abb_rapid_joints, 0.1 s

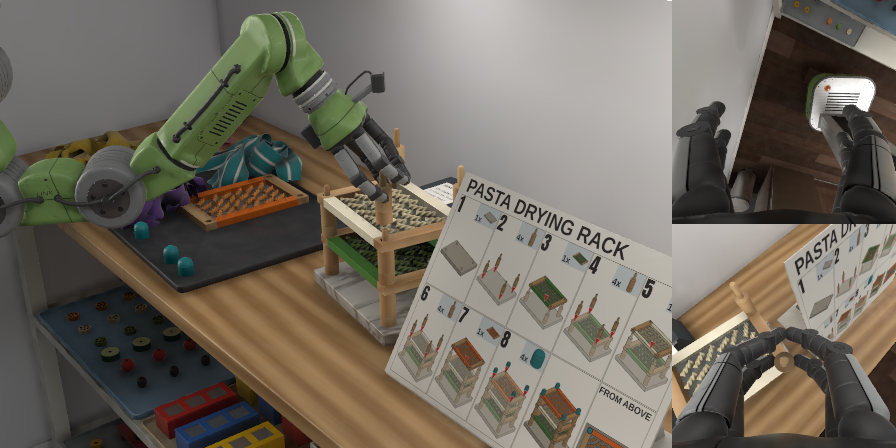R joints 53 4 75 57 132 121 -125, 404 -675 248, 28 -55 -79, -89 -45 0, 0, tips 18 -4 146, 18 9 146, -18 18 147, -18 -18 146. L joints 55 -51 91 78 105 165 140, 246 436 68, 0 0 -100, 0 -100 0, 126, tips 18 74 147, 18 -74 147, -18 -74 147, -18 74 147. Torso joints 693. Base. Camera -744 -1438 803, 73 55 -41, 58 -81 -5
T_ROB_R: MoveAbsJ [53.2,4.2,74.7,56.9,132.2,121.5,-124.9], vmax, fine, tool0;
T_ROB_R: g_MoveTo 0.0;
T_ROB_R: Set_thumb [18.5,-4.0,146.0];
T_ROB_R: Set_index [18.4,9.0,146.1];
T_ROB_R: Set_middle [-18.4,18.0,146.8];
T_ROB_R: Set_ring [-18.4,-18.1,146.4];
T_ROB_L: MoveAbsJ [55.4,-51.0,91.0,78.2,104.9,164.8,139.6], vmax, fine, tool0;
T_ROB_L: g_MoveTo 126.1;
T_ROB_L: Set_thumb [18.4,74.0,146.6];
T_ROB_L: Set_index [18.4,-74.1,146.5];
T_ROB_L: Set_middle [-18.4,-74.1,146.5];
T_ROB_L: Set_ring [-18.4,74.1,146.5];
Set_torso [692.8];
Set_base [0.0,0.0,0.0];

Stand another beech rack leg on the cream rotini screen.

T_ROB_R: MoveAbsJ [53.4,4.1,74.3,57.1,132.6,121.0,-124.7], vmax, fine, tool0;
T_ROB_R: Set_thumb [18.5,-1.7,145.0];
T_ROB_R: Set_index [18.4,5.2,144.4];
T_ROB_R: Set_middle [-18.4,11.7,144.7];
T_ROB_R: Set_ring [-18.4,-12.3,144.4];
Set_base [-0.2,-0.1,0.0];
